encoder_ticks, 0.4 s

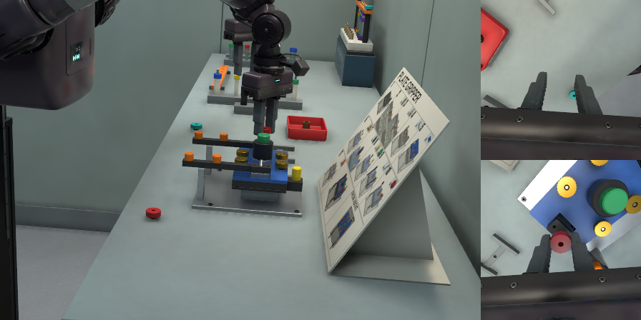R joints 122 -2 -123 77 -64 37 -157, 522 28 117, 0 0 -100, -56 -83 0, 25. L joints 145 54 -133 110 -84 29 88, 441 304 182, 0 0 -100, -74 -68 0, 36. Torso joints 677. Base. Camera 653 -1411 525, -12 94 -32, 99 14 6
3431,2024,652,2928,1324,2474,265,25,3696,2662,531,3302,1089,2372,3053,36,677,0,0,2048

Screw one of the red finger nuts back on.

3427,2025,650,2930,1327,2469,267,0,3696,2662,531,3302,1089,2372,3053,36,677,0,0,2048
